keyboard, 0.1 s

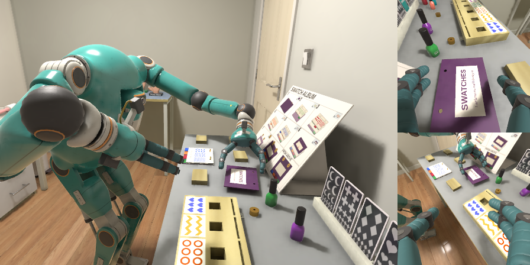R -80 210 465, 47 57 68, 82 1 -57, 83, tips 0 -51 145, 12 49 147, -12 49 147. L 150 334 693, -16 58 -80, -97 7 24, 113, tips 0 66 145, 12 -65 147, -12 -65 146. Base. Camera 388, 1 31 95, 100 -3 0

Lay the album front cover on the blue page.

L> d1 f8 x4
